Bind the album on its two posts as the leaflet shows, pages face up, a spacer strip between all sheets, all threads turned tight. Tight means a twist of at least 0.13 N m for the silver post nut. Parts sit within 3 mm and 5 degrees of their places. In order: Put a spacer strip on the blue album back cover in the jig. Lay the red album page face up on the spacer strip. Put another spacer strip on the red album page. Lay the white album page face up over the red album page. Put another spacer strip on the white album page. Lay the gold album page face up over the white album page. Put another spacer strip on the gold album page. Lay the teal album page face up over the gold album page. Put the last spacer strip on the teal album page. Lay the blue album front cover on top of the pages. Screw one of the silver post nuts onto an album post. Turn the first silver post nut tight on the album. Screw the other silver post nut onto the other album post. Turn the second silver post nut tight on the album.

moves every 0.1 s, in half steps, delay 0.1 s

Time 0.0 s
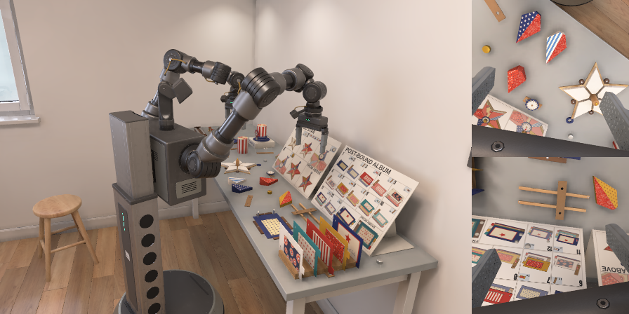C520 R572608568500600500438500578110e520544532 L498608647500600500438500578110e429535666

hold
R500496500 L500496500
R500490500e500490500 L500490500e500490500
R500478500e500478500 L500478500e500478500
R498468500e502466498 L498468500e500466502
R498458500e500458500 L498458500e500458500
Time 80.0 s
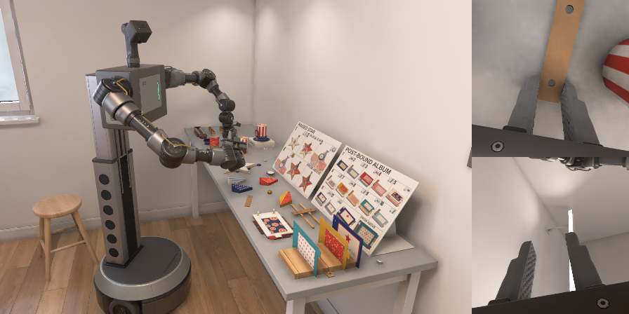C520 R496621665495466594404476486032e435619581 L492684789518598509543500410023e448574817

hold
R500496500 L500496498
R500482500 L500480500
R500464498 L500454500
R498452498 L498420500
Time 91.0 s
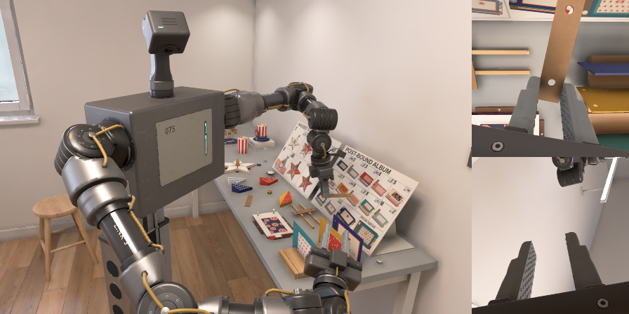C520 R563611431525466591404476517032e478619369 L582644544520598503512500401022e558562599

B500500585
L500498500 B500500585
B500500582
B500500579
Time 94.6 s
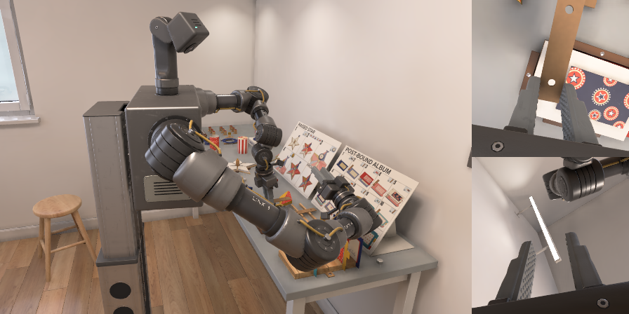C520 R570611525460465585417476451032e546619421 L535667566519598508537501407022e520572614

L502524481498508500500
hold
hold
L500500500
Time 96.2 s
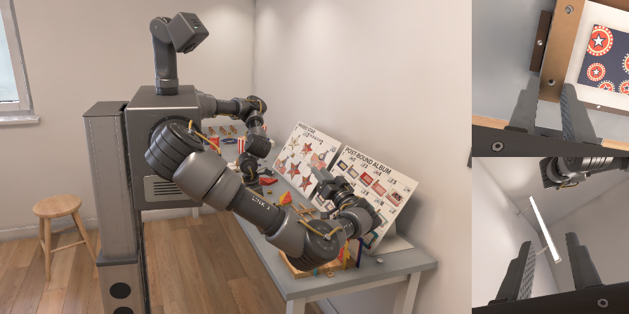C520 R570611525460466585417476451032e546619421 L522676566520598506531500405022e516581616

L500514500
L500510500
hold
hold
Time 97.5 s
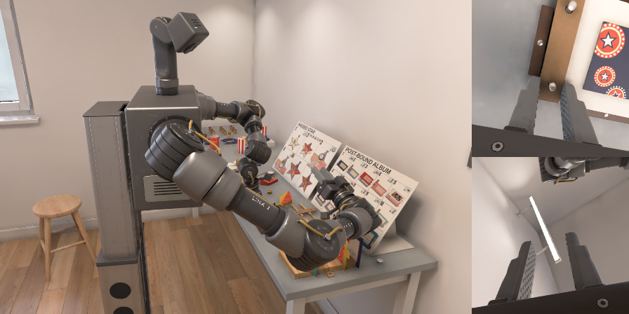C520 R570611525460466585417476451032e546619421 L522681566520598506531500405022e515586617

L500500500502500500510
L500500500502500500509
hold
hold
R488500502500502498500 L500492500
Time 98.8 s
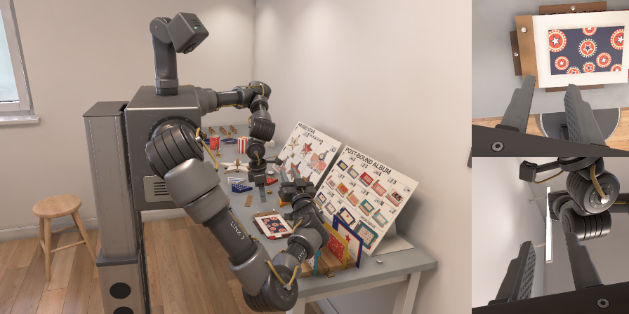C520 R542615529484465592402494481032e518644410 L529657559517599501496502400031e522563612

R419570464507558515500 L592478412504566507500
R444584454504556522500 L597488407504566507500
R470592451501548524500 L600492408506566507500
R487584458499536523500 L600494408506566507500
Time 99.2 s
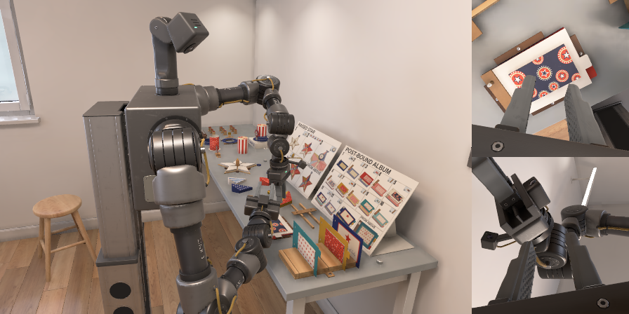C520 R526628523522461590403487518032e480656404 L546652542510599497453502412031e531557598

R498562472499524516500 L600494408507566505500
R502532487500512508500 L598494410507564505500
L596492413507564503500
R502502498 L582494424506556501500
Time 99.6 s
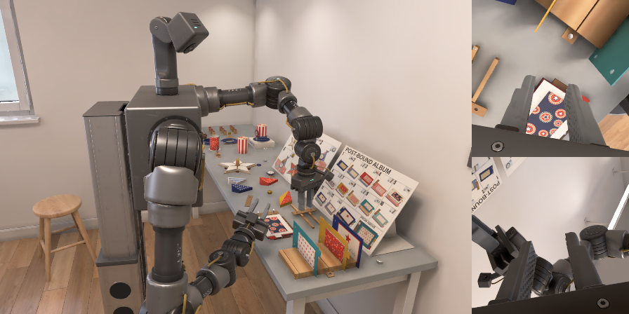C520 R524641516542466584410476536032e462656403 L566650524504600499419502441031e539555574

L564494442504542499500
L538498466504526499500
L518498488
hold
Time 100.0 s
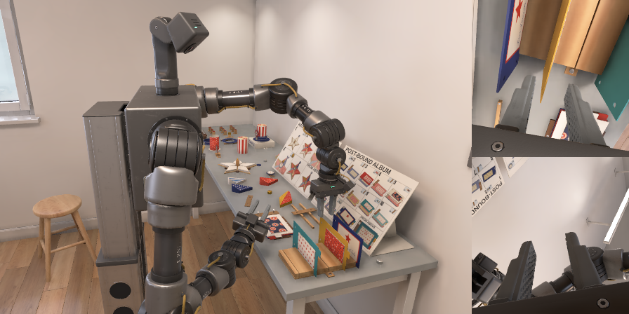C520 R525641516543466584410476536032e462656403 L579649511503600501405503468031e541555554

hold
hold
R500500500 L500510500
L500520500498500500500
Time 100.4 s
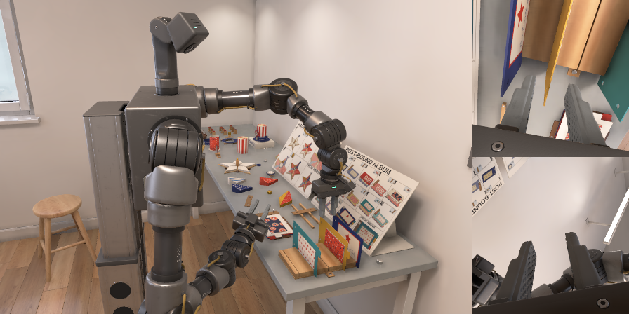C520 R525641516543466584410476536032e462656403 L579649511503600501405503469031e541555553

L498536500
L498544502
L500542500
L500532500
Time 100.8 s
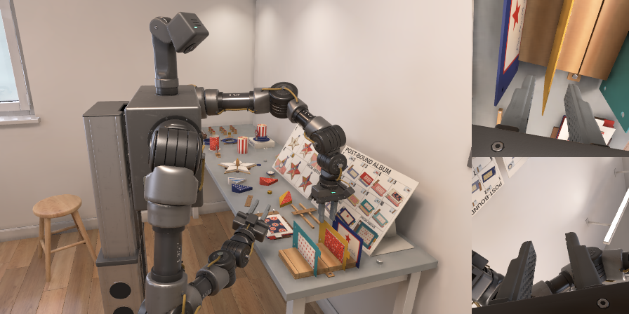C520 R525641516543466584410476536032e462656403 L579655511503600500405503469031e541559553

hold
hold
L500500500
hold
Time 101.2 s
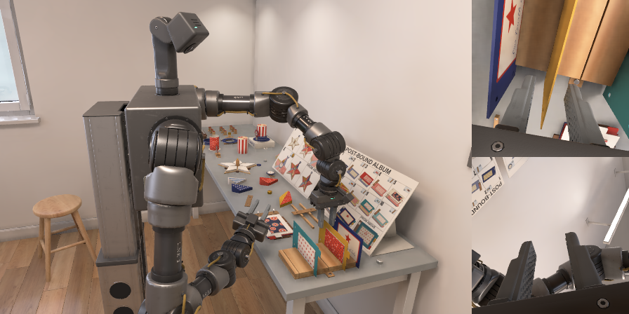C520 R525641516543466584410476536032e462656403 L579659511503600501405503469031e541562552

hold
L500500498500500500468
hold
hold
hold
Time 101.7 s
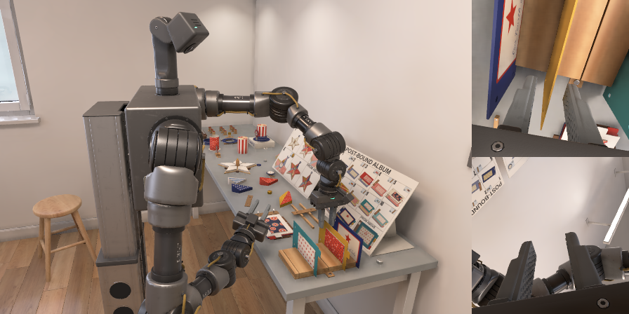C520 R525641516543466584410476536032e462656403 L579660511503600501405503469022e541562552

hold
hold
L500494500
L500482500
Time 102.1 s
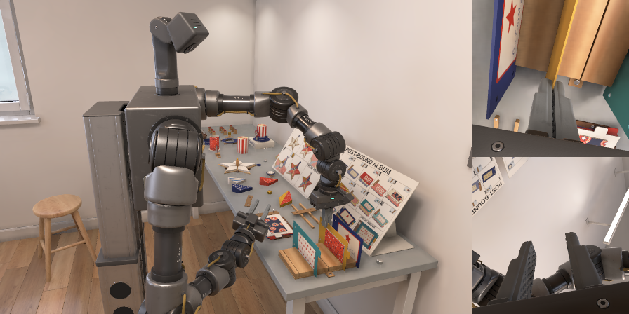C520 R525641516543466584410476536032e462656403 L579660511503600501405503469000e541562552

L500458500
L500430502
L499404504
L497386505498502502500
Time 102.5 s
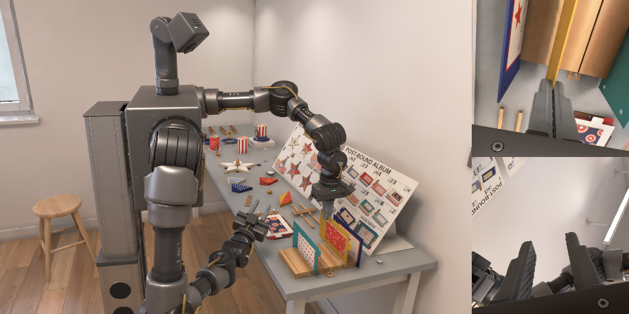C520 R525641516543466584410476536032e462656403 L579650511503600501405503469000e541557553

L488390521495508505500
L473414546489516508500
L454448577484526511500
L441478602477534517500
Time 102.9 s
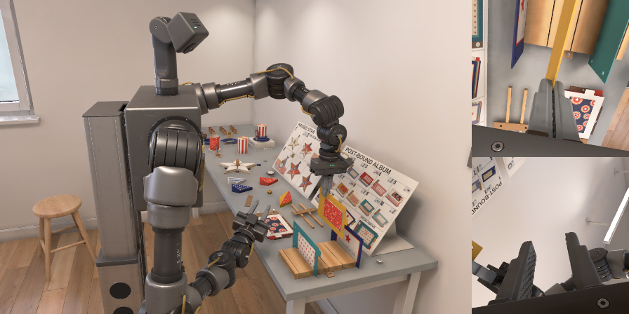C520 R525641516543466584410476536032e462656403 L576631517500600496403499476000e539543562

L434492616473538520500
L431498620473540520500
R501498504 L428496619473540520500
R504494509 L428496619473542520500
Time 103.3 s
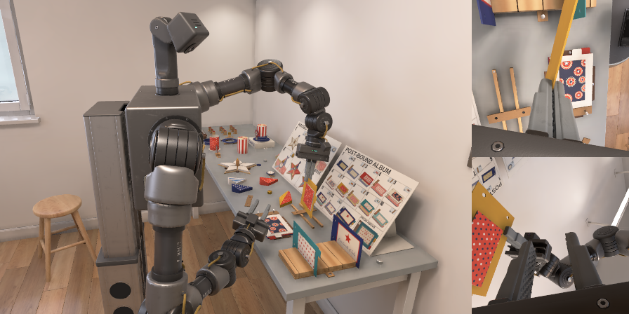C520 R525641516543466584410476536032e462656403 L563629539485597481401486503000e532541589

R513488524 L432496614473540520500
R523482542 L438498605475536517500
R530478557 L451498581480526514500
R533476563 L470500551490516510500
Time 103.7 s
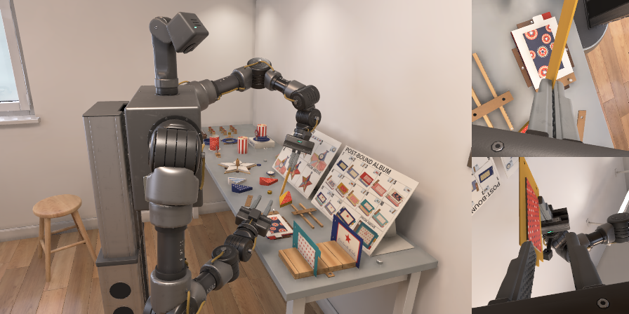C520 R528639522543466584410476536032e464657407 L551628560468590471408477531000e522541608

R528478556 L486500523495508505500
R521482541500502502500
R511490524
R504494511500500500500
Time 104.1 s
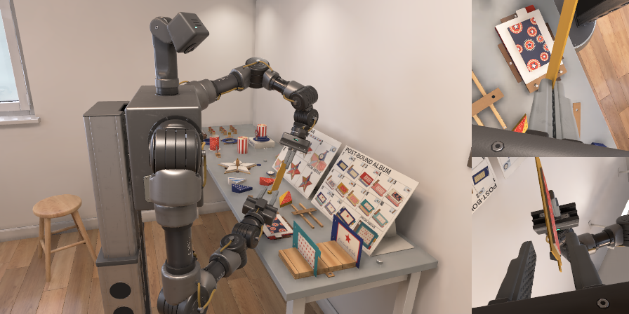C520 R533635532543466583410475537032e470659418 L548628565464588470410476536000e519541611

hold
hold
hold
R500500498500500500468 L500500500
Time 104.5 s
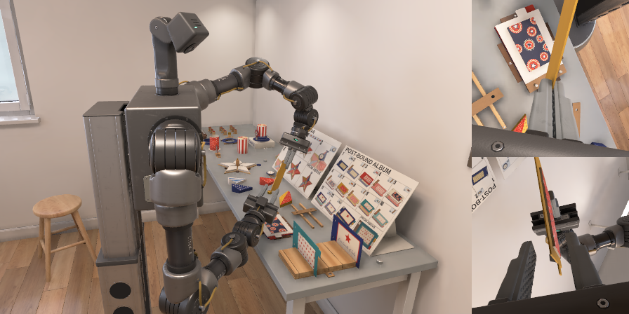C520 R533634533543466584410476536032e471659420 L548628565464588470410476536000e519541611

hold
hold
hold
hold
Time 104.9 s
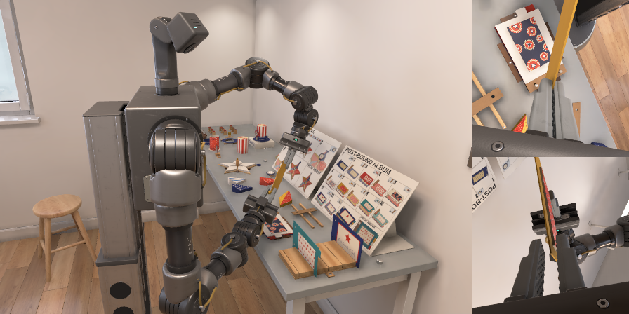C520 R533634533543466584410476536006e471659420 L548628565464588470410475536000e519541611

hold
hold
hold
L500500500500500500530
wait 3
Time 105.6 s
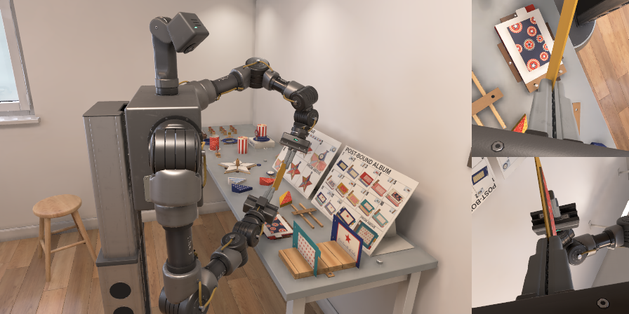C520 R533634533543466584410476536000e471659420 L548628565464588470410475536007e519541611

hold
hold
L500498500500500500540
L502494502500500500540
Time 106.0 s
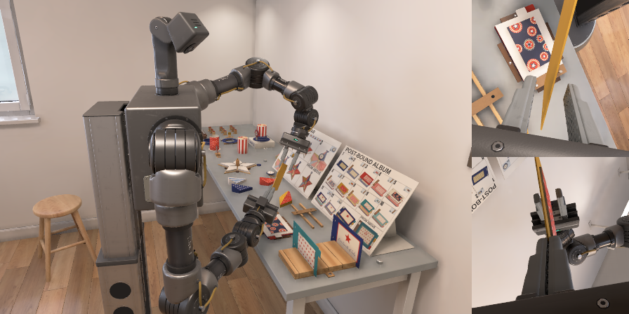C520 R533634533543466584410476536000e471659420 L548628565464588470410475536030e519541611

R500502500501500506500 L505484505500500500540
R502508498503500514500 L512468510500500500540
R503518493504498528500 L515462513500500500537
R504530489505496544500 L515466511
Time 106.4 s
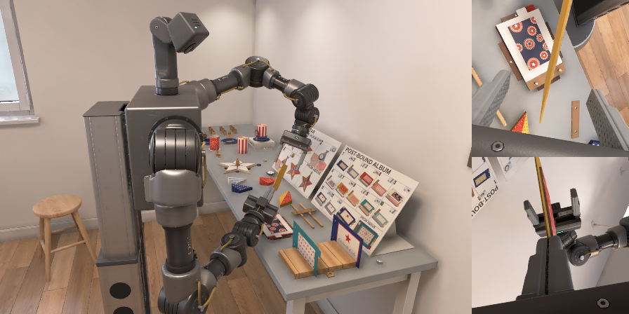C520 R533635533544467583411472536000e470659420 L549625566464588470410475536087e519539610

R503536487505496556500 L507480507
R504540489507496562500 L502492502
R504544489507496564500 L494516499
R503544487507494566500 L485542499
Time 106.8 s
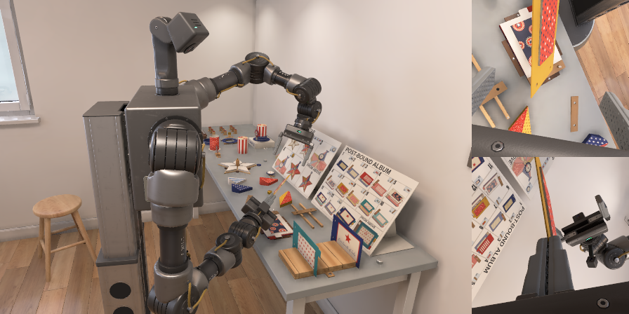C520 R534642531551481584425442532000e463659420 L551620568464588470410475536110e519536608

R503546485507494566500 L473574497
R503546485505494564500 L465600497
R502546487505496564500 L456620495
R502544489507496562500 L454626495
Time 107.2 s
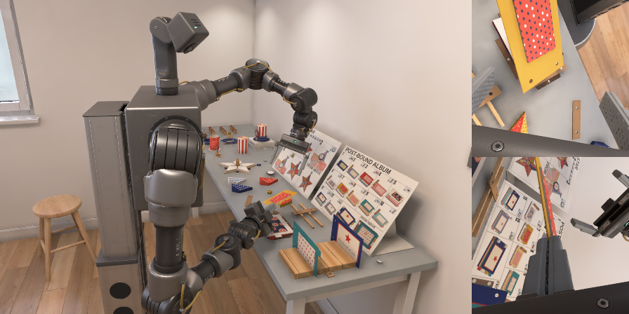C520 R535651528552500585457414526000e460659419 L547633567463588470410475536110e519544612

R500544490507496556500 L456618495e500568512
R500548490505496544500 L462606495e501562506
R499546494502498528500 L473576497502500498500e499546504
R499538496 L483546497
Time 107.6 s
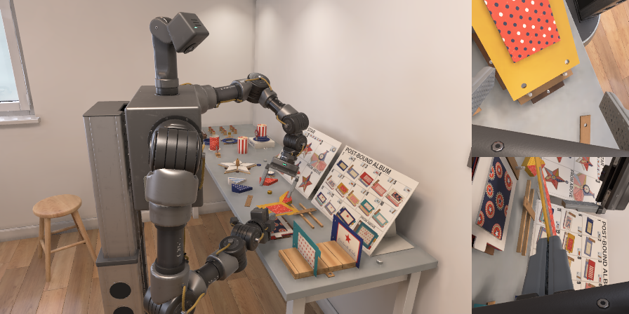C520 R535660526547515587491403522000e462659417 L538656566463588470410475536110e519558615

R500524500 L492520500
hold
hold
hold
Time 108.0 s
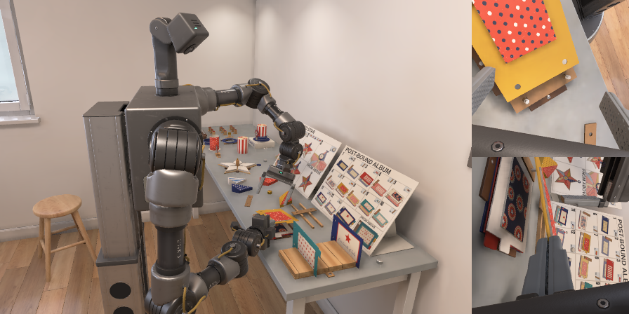C520 R535666526546518587497402522000e463659416 L536663566464588470410475536110e519563616

R495500507
R493500516
R489502527500498500500
R490504531
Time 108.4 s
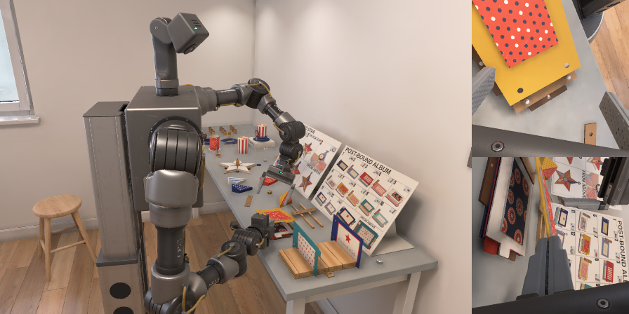C520 R534666527546518587497402522000e462659418 L536663566464588470410476536110e519563616

R491506524
R494508511e501498506
R496510503
R500512500
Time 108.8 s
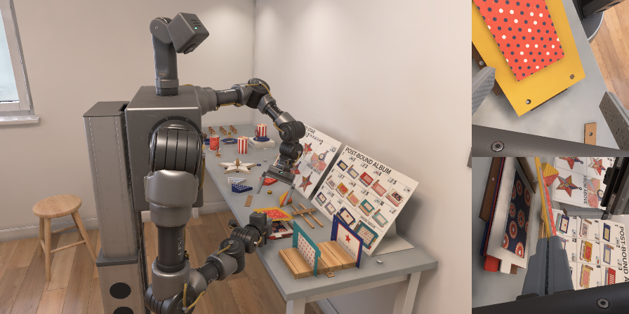C520 R533667532545518587497402522000e462659421 L536663566464588470410476536110e519563616

R500516500
R500516500
R500514500
R500510500
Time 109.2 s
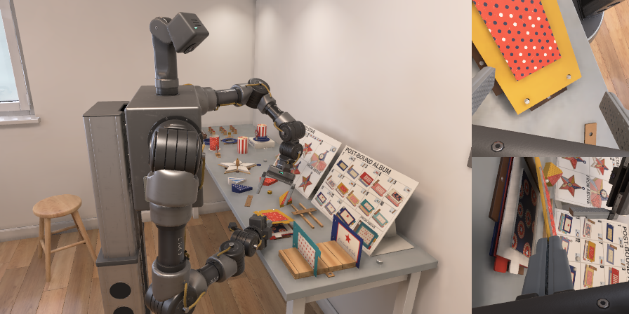C520 R533670532545518587496402522000e462659421 L536663566464588470410476536110e519563615

R500506500
hold
hold
hold
R500500500502500500540 L508500500502488500460
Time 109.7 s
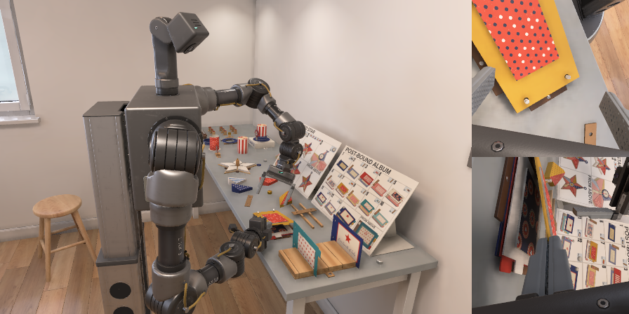C520 R533671532545518587497402522000e462659421 L536663566464588470410476536110e519563615

R500498500502500500540 L521502502505472497460
R500500500500500500540 L536504505509452496460
R500500500500500500535 L547504509513436493460
R499500496 L555504511515426493460
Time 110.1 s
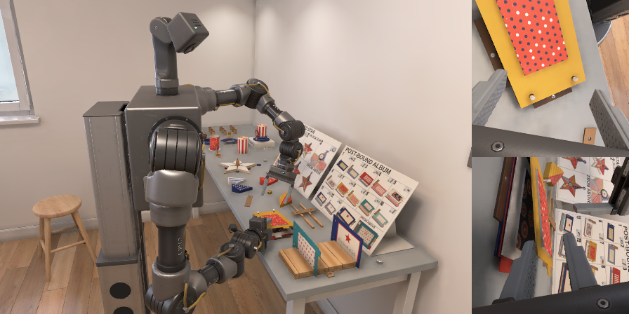C520 R533671532545517587496402521034e462659421 L540663566470590468405476520080e517564618

R502500489 L556504513515422493472
R503500475 L558506513515420493500
R505500464 L556506513517420494500
R501494457 L556504515518420498500
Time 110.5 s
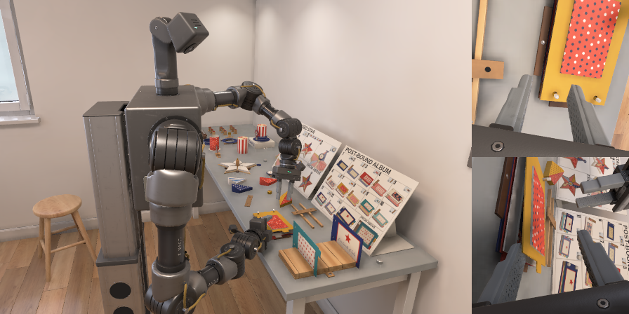C520 R533671530545517588496402521055e462659419 L550664569492594467407481468037e512567623

R493486456500500500477 L554504515517420503500
R482468461499500496500 L554504515517422505500
R475452466498500490500 L550506516518422507500
R477444476499502474500 L548510515516420507500e535504462
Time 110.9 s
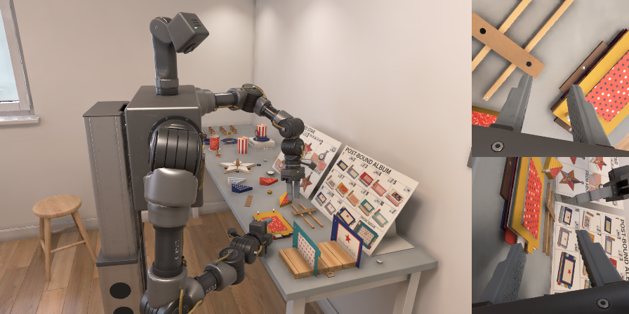C520 R532668521545517587496402522047e460658411 L561665572505597478438486423037e514569621

R484448483495504458500 L540516514514420509500
R490454492496506442500 L533526514515422511500
R495456495495506434500 L525536511511422514500
R495460497494506430500 L518540509509428514500
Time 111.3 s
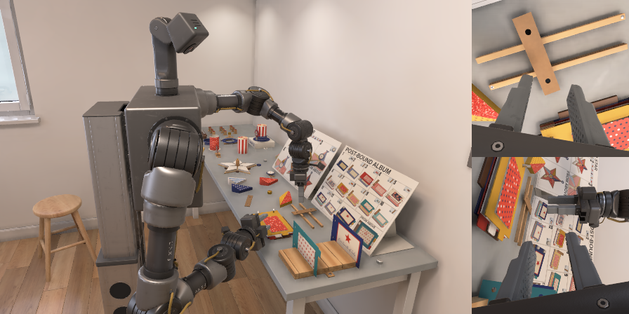C520 R528658518550507586472407524032e454657408 L569668575507599492487493401037e521571613

R495458497494506430500 L513536505509436513500
R493460495494506430500 L509526502506456507500
R493458495494506430500 L504514501503474504500
R491460496494504430500
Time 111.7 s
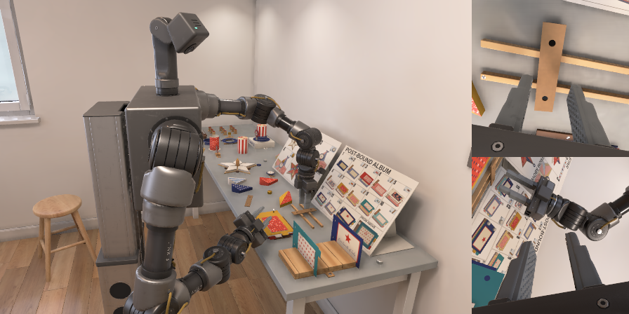C520 R527650517552487584434431530032e453656407 L573675576500600499530499405037e526578605

R491462496495504434500
R493470497495504446500
R493480497496504462500
R496488499498502480500 L500500500
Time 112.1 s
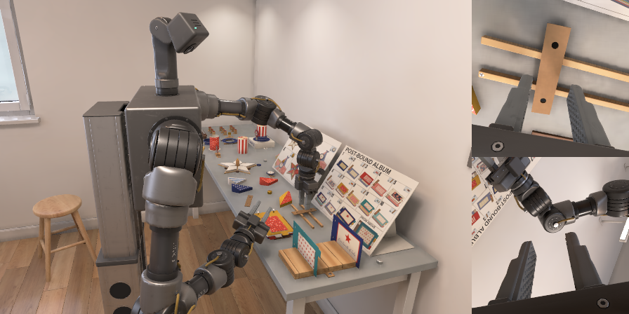C520 R526643516545469584412467535032e459657405 L573676576500600499534499406037e526578604

hold
hold
hold
L502508502502498500500
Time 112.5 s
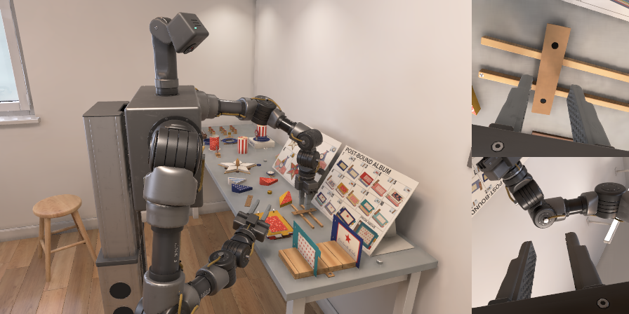C520 R525641516543466584410475536032e460657404 L573676576500600499534499406037e526578604

L503516504502496500500
L501524506502494500500
L501528504
L500524502
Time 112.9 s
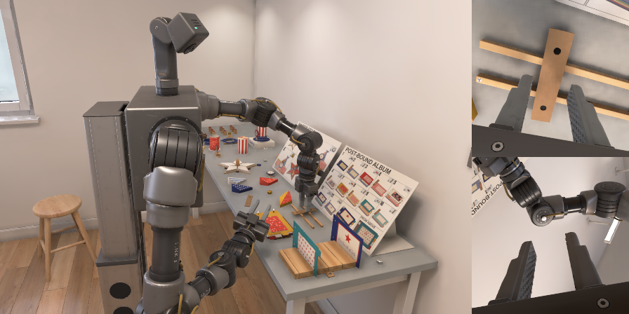C520 R525641516543466584410475536032e460657404 L573679577500600500537500407037e526580603

L500516502500498500500
hold
L500502500
hold
